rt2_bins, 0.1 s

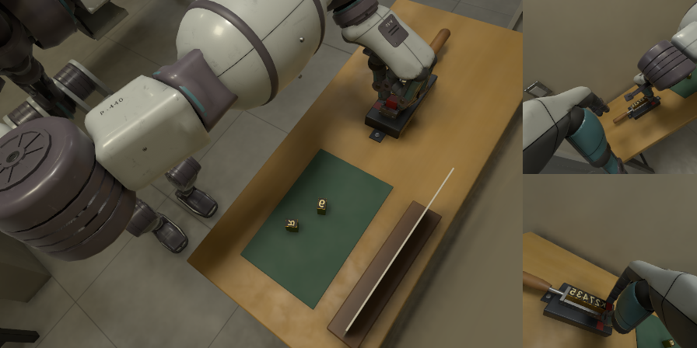R 708 359 69, 4 1 -100, 99 -11 3, 5, tips 22 40 153, 24 75 155, 9 56 78. L 538 527 253, 0 0 -100, -100 0 0, 119, tips 21 14 152, 30 -128 154, 6 -130 154. Camera 851 -45 582, -41 26 -87, 76 62 -18

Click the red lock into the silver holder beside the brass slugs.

0 128 128 128 128 128 128 255 128 128 128 128 128 128 128 128 128 128 128 128 128 128 128 0 128 128 128 128 128 128 128 128 128
